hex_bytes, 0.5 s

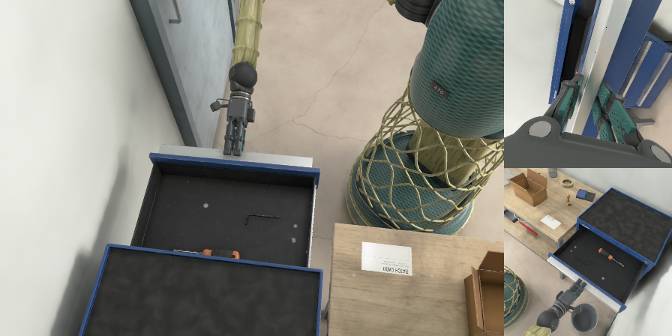R -125 1084 657, -14 33 -93, 5 95 32, 28. Camera 1167, -6 87 48, 100 7 0

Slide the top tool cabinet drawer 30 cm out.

7FF80D7C78047FE808835
